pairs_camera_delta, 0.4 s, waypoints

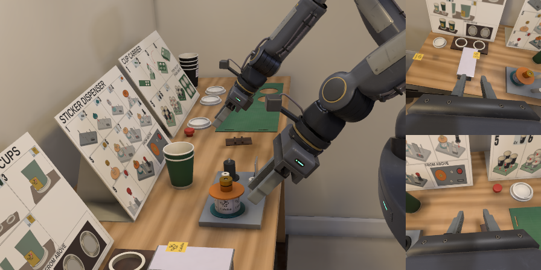R 45 -45 1522, -57 71 41, 16 -39 91, 45. L 93 97 906, -61 70 36, 9 -39 92, 34. Base. Camera 1444, -7 -92 -39

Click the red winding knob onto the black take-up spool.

R: position x=-70 y=-22 z=+100 rotation rx=+1.1 ry=+10.3 rz=+4.5 grip=+3 | L: position x=+0 y=+0 z=+0 rotation rx=+0.1 ry=+0.0 rz=+0.0
